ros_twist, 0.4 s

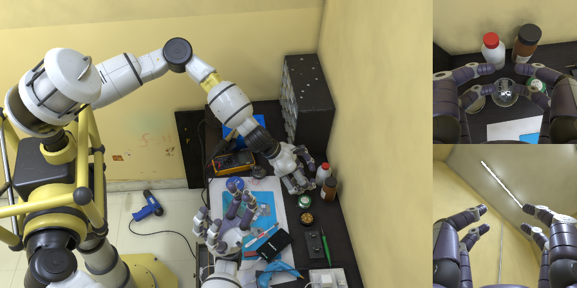R 540 -300 500, 0 0 100, -85 -53 0, 90, tips 29 -58 235, 29 58 234, -29 58 235, -29 -58 234. L 977 25 56, 65 -22 -73, -33 -94 0, 43, tips 30 34 211, 29 -34 210, -29 -35 210, -29 35 210. Camera 437 -926 1488, 10 66 -75, 98 -21 -6

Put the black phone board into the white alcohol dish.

right_twist: {linear: {x: 0.000, y: 0.000, z: 0.000}, angular: {x: 0.00, y: 0.00, z: 0.00}}
right_gripper: {position: 0.090}
right_thumb: {thumb_x: 0.000, thumb_y: 0.000, thumb_z: 0.000}
right_index: {index_x: 0.000, index_y: 0.000, index_z: 0.000}
right_middle: {middle_x: 0.000, middle_y: 0.000, middle_z: 0.000}
right_ring: {ring_x: 0.000, ring_y: 0.000, ring_z: 0.000}
left_twist: {linear: {x: -0.010, y: 0.003, z: 0.043}, angular: {x: 0.00, y: 0.00, z: 0.00}}
left_gripper: {position: 0.044}
left_thumb: {thumb_x: 0.000, thumb_y: 0.000, thumb_z: 0.000}
left_index: {index_x: 0.000, index_y: 0.000, index_z: 0.000}
left_middle: {middle_x: 0.000, middle_y: 0.000, middle_z: 0.000}
left_ring: {ring_x: 0.000, ring_y: 0.000, ring_z: 0.000}
